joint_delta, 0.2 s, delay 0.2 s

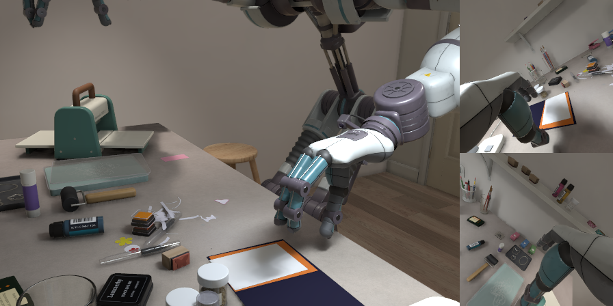R joints 128 23 -84 89 -117 84 -114, 851 44 1110, 0 0 -100, 100 0 0, 119, tips 21 -14 152, 30 130 154, 6 130 155. L joints 27 87 -24 104 -3 -19 93, 707 607 817, 45 3 -89, -89 -7 -45, 89, tips 21 -3 153, 30 -113 154, 6 -113 154. Torso joints 395. Camera 1155 1010 1107, -57 -77 -29, -80 60 0

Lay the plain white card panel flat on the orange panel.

R497498504500497503499500 L600648325571285492826515t500508500i500493500m500492500
